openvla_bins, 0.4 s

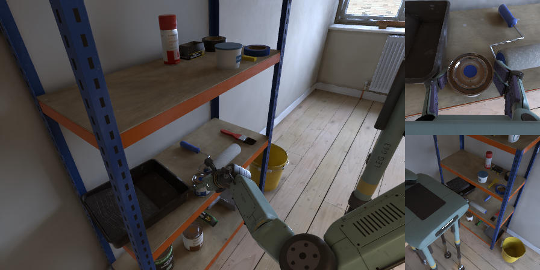R -4 192 976, -46 24 85, 77 -37 52, 86. Camera 739, -4 -84 -54

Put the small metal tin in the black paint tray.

127 129 131 128 128 128 183
